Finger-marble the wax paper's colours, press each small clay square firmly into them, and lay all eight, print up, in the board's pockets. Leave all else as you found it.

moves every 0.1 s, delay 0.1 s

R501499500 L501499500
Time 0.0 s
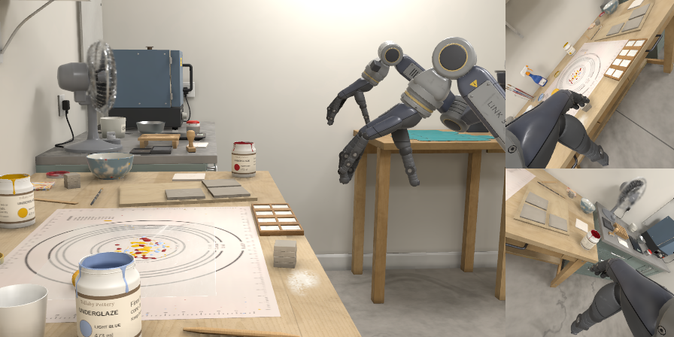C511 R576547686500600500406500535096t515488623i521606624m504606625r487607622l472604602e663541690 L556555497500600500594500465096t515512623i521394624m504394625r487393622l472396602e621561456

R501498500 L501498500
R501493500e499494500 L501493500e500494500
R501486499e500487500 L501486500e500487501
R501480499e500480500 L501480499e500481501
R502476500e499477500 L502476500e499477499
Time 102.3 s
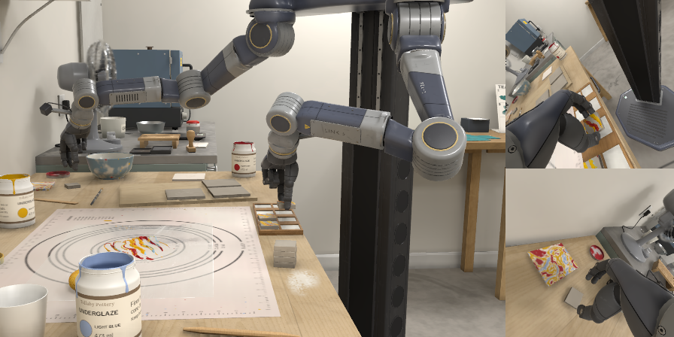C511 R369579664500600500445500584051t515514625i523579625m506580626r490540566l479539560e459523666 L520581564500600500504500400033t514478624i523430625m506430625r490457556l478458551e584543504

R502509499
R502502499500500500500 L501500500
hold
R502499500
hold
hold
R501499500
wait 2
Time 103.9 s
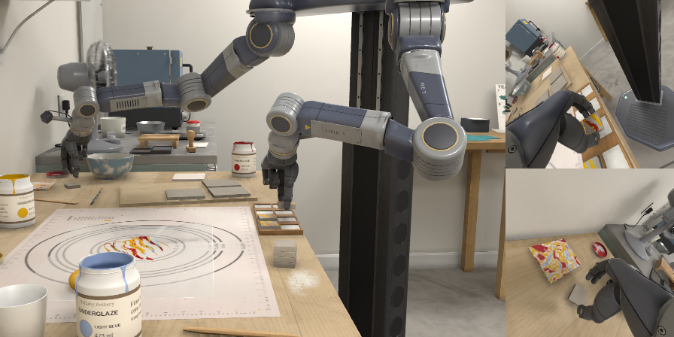C511 R369582664500600500445500584051t515514625i523579625m506580626r490540566l479539560e460524666 L520581564500600500504500400033t513478624i524430625m506430625r490457556l478458551e584543504

R501506499500502500500 L502506499500502500500
R501513499500503500500 L503512499500503500500
R501515499 L503512500
R501512500500501500500 L502510500500501501500
R502510501 L501507500t502485497
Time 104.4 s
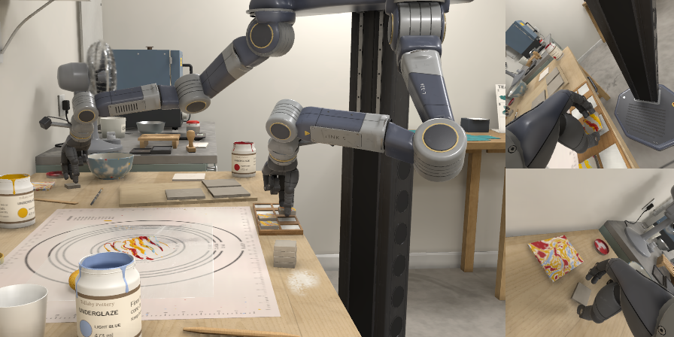C511 R369588663500600500448500585051t515514625i523579625m506580626r490540566l479539560e459525663 L520586564500600500501500400033t513478624i524430625m506430625r490457556l478458551e585544505

R502507501t500505500i500496500m500495500 L501504500
R502504500t500512500i500488500m500488500 L502502500
R501502499t500505499i500498500m500498499r500500499 Lt502489498i499506499m500505499
Rt501510498i500495499m500495498r500500498l500500498 Lt500496500i500502500m500502500
Rt502515497i499494499m500493498r500500497 Lt500501500i500499500m500499500
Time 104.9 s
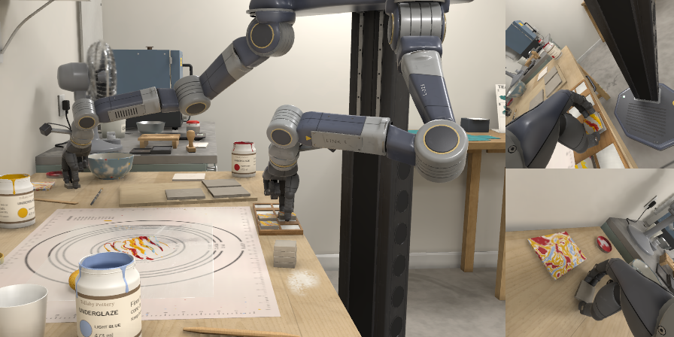C511 R369590663500600500448500585037t514521624i524573626m506573625r490540566l479539560e459526662 L520587564500600500500500400034t514478624i524429626m506429625r490457556l478458551e586544506

Rr500500497l501500497 Lt500502500i500498500m500498500
Ri499492499r500500497 Lt500503500i500496500m500497500
Rt500513497m500493498r500500497l501501498 L501500500t500504500i500496500m500496500
Rr500500497l501500498 Li500495500m500496500r500502504l500502504
Rr500500497l500500498 Lt501502500l500501503
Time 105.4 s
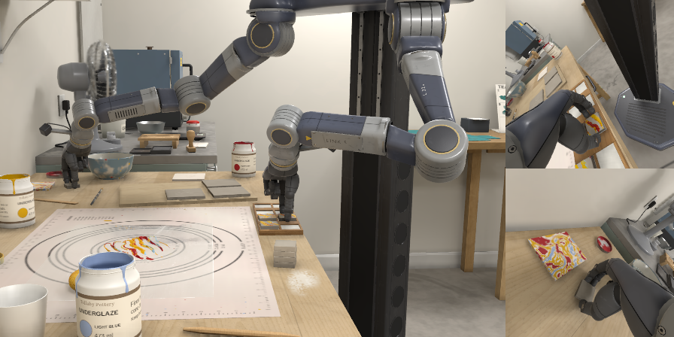C511 R369590664500600500448500585033t515523624i523572625m506572625r490540561l479540556e459526662 L520587564500600500500500400042t514482624i524425626m507425625r490457556l478458551e586544506

Lm500498500r500502507l501502506
Rr500501497l500500498 Lr500501504l501500503
Lr500500504l500500503
Rl500501498 Lr500500502l500500502
Lr500500502
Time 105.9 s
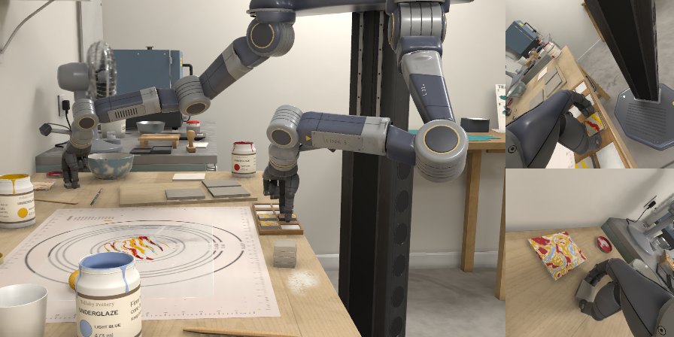C511 R369590664500600500448500585033t515523624i523572625m506572625r491541557l479540552e459526662 L520587564500600500500500400046t515484624i524422626m507423625r490459564l478460558e586544506

Rr499501499l500501499 L501500501r500500502
R502499500 L501500503l501500501
R502494500 L501500504i499500500r500501501
R502486500r500502499l500501499e499494505 L501500503
R501477500e499491508
R502473500 L502499500l500501501
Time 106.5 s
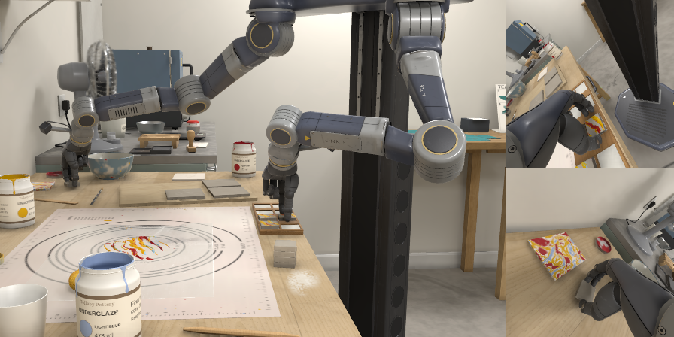C511 R369587663500600500448500585033t515523624i523572625m506572625r490542556l478542551e459524664 L520587565500600500500500400046t515484624i523423626m507423625r490460566l479460559e585544506

R502477500 L502498499
R501484500 L501496498
R501492501 L501492498
R501496500 L502488498
L502481498
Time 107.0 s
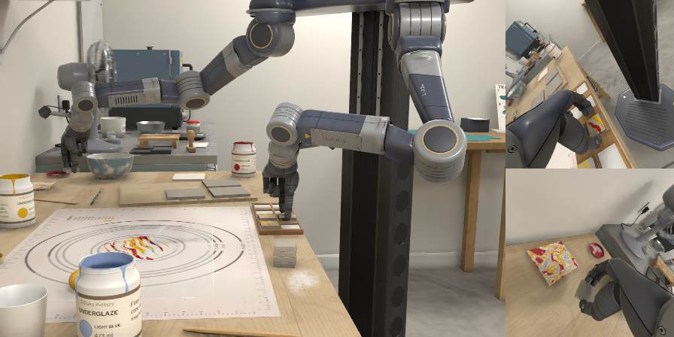C511 R369578663500600500448500585033t515523624i523572625m506572625r490543556l478542551e459522666 L520584564500600500500500400046t515484624i523423626m507423625r490460566l479461560e585544505

L501476499
L501479500
L501485499
L502492499
hold
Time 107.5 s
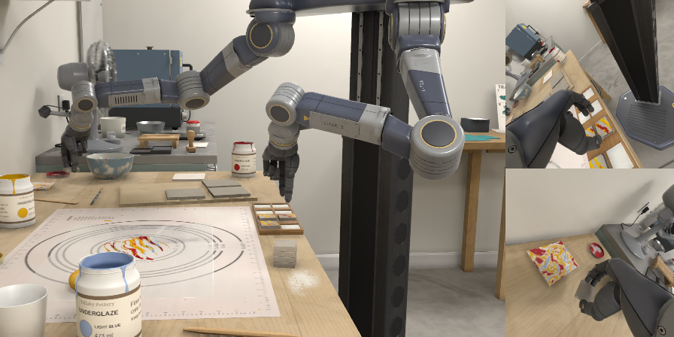C511 R369578663500600500448500585033t515523624i523572625m506572625r490543556l478542551e459522666 L520575564500600500500500400046t515484624i523423626m507423625r490460566l479461560e582542503

hold
R502490499500498501500
R504482496501495501500
R510479487501490501500
R516482476501485500500e511502513
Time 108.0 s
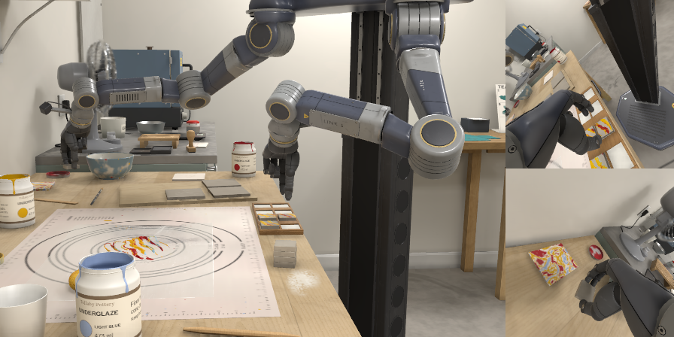C511 R370574662499600501443499582033t515523624i523572625m506572625r490543556l478542551e461522669 L520575564500600500500500400046t515484624i523423626m507423625r490460566l479461560e583542503

R521489466500483500500e512505511
R524496460500482500500e513509507
R526500458500482500500e512511504
R526501458500482499500e511509503
R526501458499481499500e509508501
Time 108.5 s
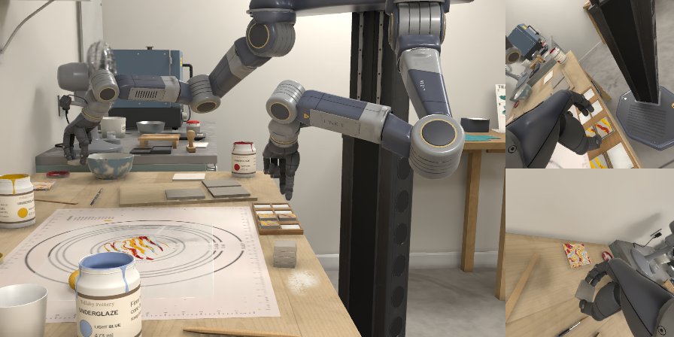C511 R381570642499600501420498560033t515523624i523572625m506572625r490543556l478542551e468527673 L520575564500600500500500400046t515484624i523423626m507423625r490460566l479461560e583542503

R525501459499481499500e507507500
R525501459500482500500e504506499
R526500459500482500500e502505498
R526501458499482499500e501504497
R525501458499482499500e499503495
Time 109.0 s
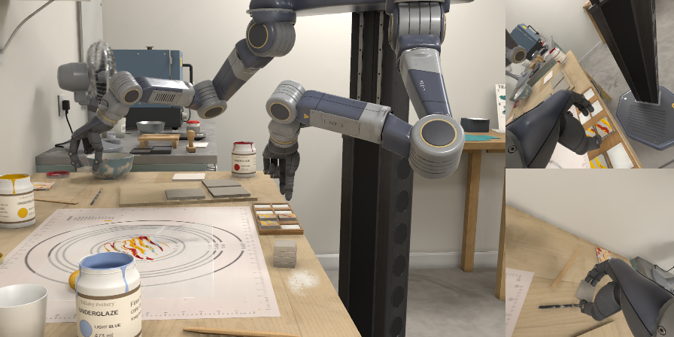C511 R396571617500600500403499525033t515523624i523572625m506572625r490543556l478542551e470530672 L520575564500600500500500400046t515484624i523423626m507423625r490460566l479461560e582542503

R525501459500481500500e497503494
R526501459500481500500e496502493
R526500458500482500500e493501491
R525500458499482500500e492500490
R526501459499482499500e491501488
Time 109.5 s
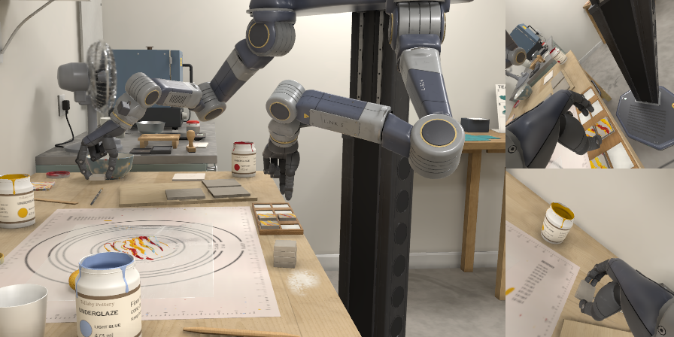C511 R407572596499600501400499494033t515523624i523572625m506572625r490543556l478542551e467531668 L520575564500600500500500400046t515484624i523423626m507423625r490460566l479461560e583541503

R526501459500482499500e489500486
R525501459500482500500e488499484
R525500459500481501500e487498483
R526500458499481500500e487498481
R526501459499482500500e487498479
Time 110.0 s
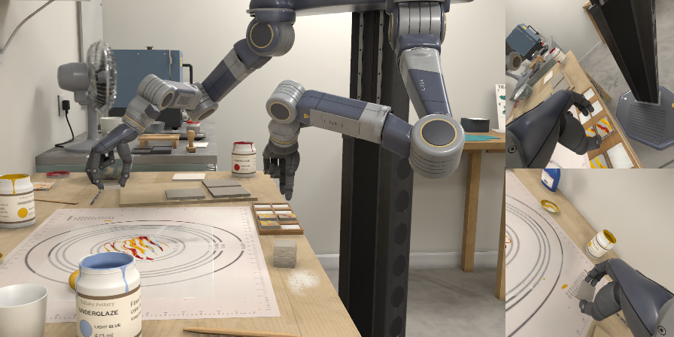C511 R421573573500600501408500460033t515523624i523572625m506572625r490543556l478542551e461530660 L520575563500600500500500400046t515484624i523423626m507423625r490460566l479461560e582542503

R525501459500482500500e486497477
R525501459500482500500e486497474
R525500459499482500500e487496473
R525501459499482500500e488495472
R525502459500482500500e489495469 L501499501
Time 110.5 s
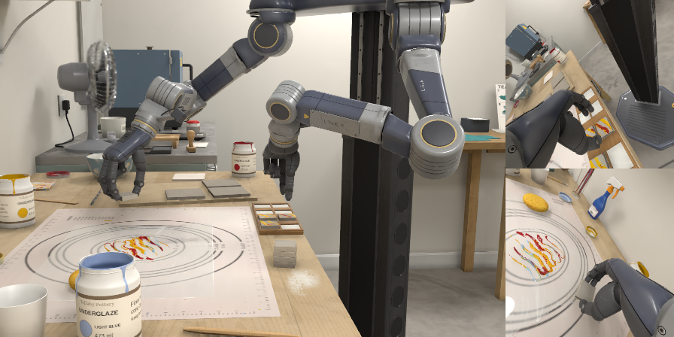C511 R433574550500600500427500431033t515523624i523572625m506572625r490543556l478542551e453528646 L520575563500600500500500400046t515484624i523423626m507423625r490460566l479461560e582542503

R525507460500482500500e492496469
R520519468499485500500e498502475
R514529478499490500500e503508483
R508529489499495500500e506510490
R503522497
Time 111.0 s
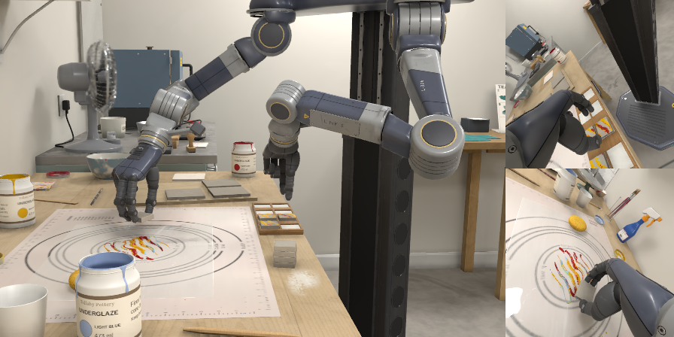C511 R443584532500600500448501415033t515523624i523572625m506572625r490543556l478542551e452530634 L520575563500600500501500400046t515484624i523423626m507423625r490460566l479461560e582542503

R501514501t499513497i500493498m500492497
R501509501t499510498i500495499m500494498
R501504501t500503500i500499500m500498500
R501502501t501500500i500501500m500501500
Rt501498500i499503500m500502500
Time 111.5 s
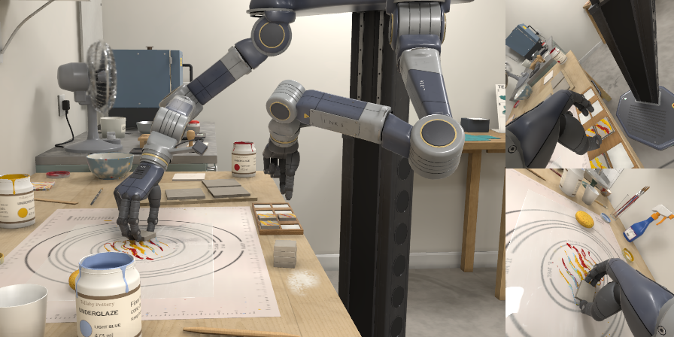C511 R444590532500600500448500414035t514522624i524572625m506572625r490543556l478542551e454532634 L520575564500600500500500400046t515484624i523423626m507423625r490460566l479461560e582541503

Rt501497500i499504500m500504500
R501496501t500496500i500505500m500504500
R502492502t500496500m500504500r500498504l501498502
R503490504r500499504l501497504
R505490507r500498507l500499504
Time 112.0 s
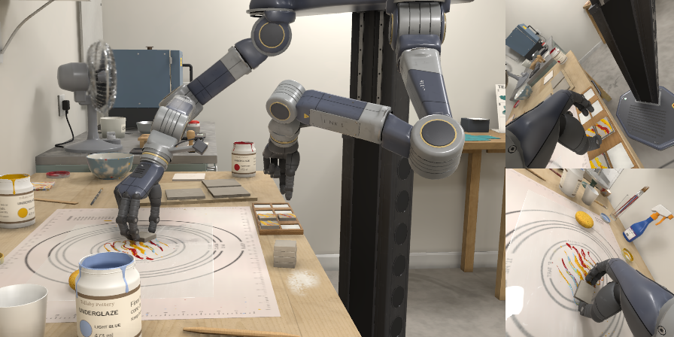C511 R444588533500600500448500414045t514517624i523577625m506577625r490542558l478541552e454531635 L520575564500600500500500400046t515484624i523423626m507423625r490460566l479461560e582541503

R507494512t501499500l500499503
R509498514r500500504
R508502512r500500502l500500502
R505504508r500500502l500500502e501500505
R503506504 L501500500
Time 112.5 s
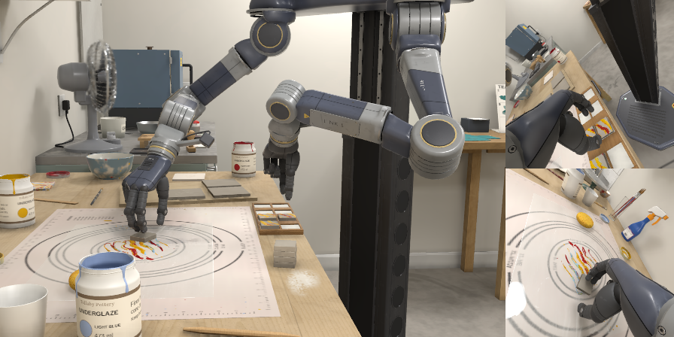C511 R447587538500600500448500414047t515516624i523578625m506578625r490541564l478539557e455533640 L520575564500600500500500400046t515484624i523423626m507423625r490460566l479461560e582541503

R501506502r500500502l501500502
R501507502r500500501
R502508503
R502509503l500500501
hold
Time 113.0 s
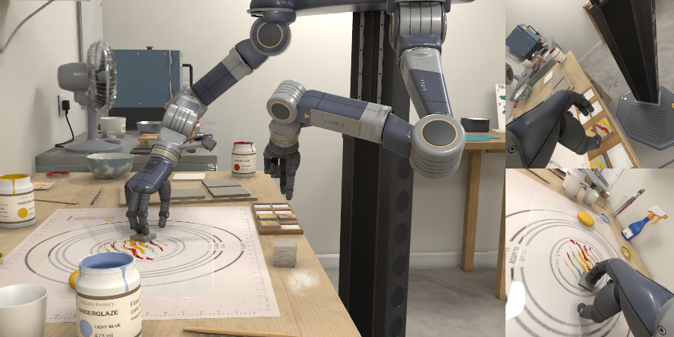C511 R448588539499600498448498414047t515516624i523578625m506578625r490541566l479539559e456534641 L521575564500600500500500400046t515484624i523423626m507423625r490460566l479461560e582541503

R502509502
hold
R502509503m500500501
Ri501499501
Ri501499501m500499502
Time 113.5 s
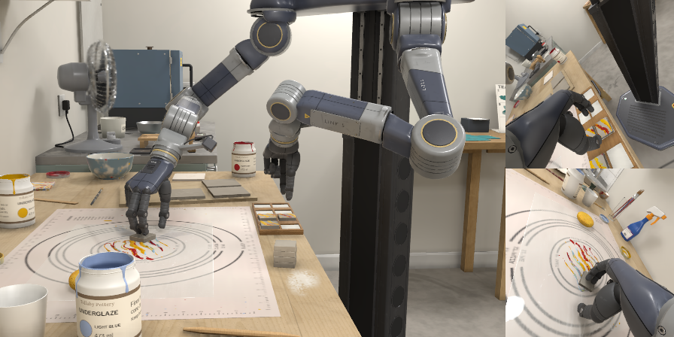C511 R447588539499600497448497414047t515516624i523579625m506578625r490541566l479539559e457534642 L520575564500600500500500400046t515484624i523423626m507423625r490460566l479461560e582541503

hold
R502508502
R502503501
R501498500
R499496496
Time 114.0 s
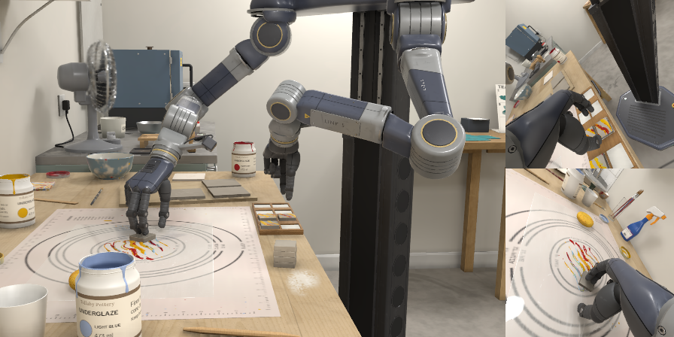C511 R447588539499600498448498415047t515516624i524578626m506578626r490541566l479539559e456533641 L520575564500600500500500400046t515484624i523423626m507423625r490460566l479461560e582542503

R497495493
R495495488m500500499
R493498485i499500499
R494501487
R497504492
